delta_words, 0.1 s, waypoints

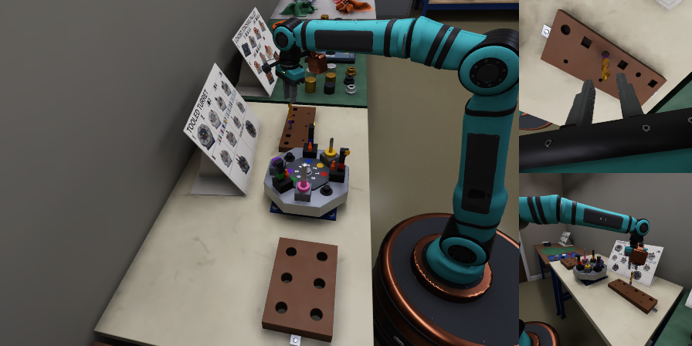R 66 610 1022, 0 100 1, -53 0 85, 29. Camera 1573, -5 69 72, 100 7 0

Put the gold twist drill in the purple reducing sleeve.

R down 20 tipaway 0
